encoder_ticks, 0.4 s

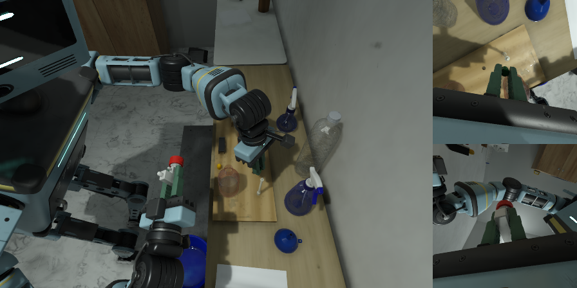R joints 66 41 -23 120 -59 54 104, 446 -86 266, 0 100 1, -87 1 -50, 17. L joints 120 4 -73 58 -104 89 13, 655 -10 159, 18 -16 -97, -64 -77 0, 13. Torso joints 322. Base. Camera 572 -330 720, -6 58 -81, 100 3 -5
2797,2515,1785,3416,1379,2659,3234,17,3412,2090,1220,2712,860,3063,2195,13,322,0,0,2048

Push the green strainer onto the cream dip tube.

2797,2515,1785,3416,1379,2659,3234,0,3413,2082,1218,2698,858,3056,2184,0,322,0,0,2048
